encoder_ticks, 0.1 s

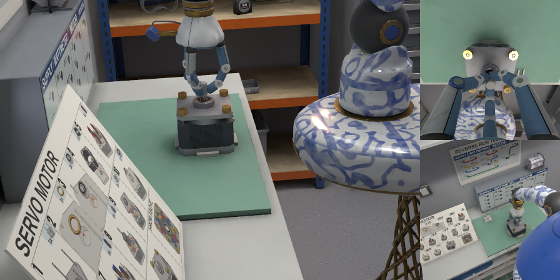R joints -9 7 -10 124 2 49 119, 408 1 135, 1 0 -100, -51 -86 -1, 9, tips 0 -11 145, 12 2 145, -13 7 144. Torso joints 537. Base. Camera 451 1180 583, -4 -90 -43, -100 7 -5
1944,2125,1936,3454,2070,2606,3397,9,0,-11,145,12,2,145,-13,7,144,537,0,0,2048

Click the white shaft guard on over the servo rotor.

1946,2132,1935,3461,2070,2598,3394,22,0,14,128,-20,-11,120,17,-10,120,536,0,0,2048
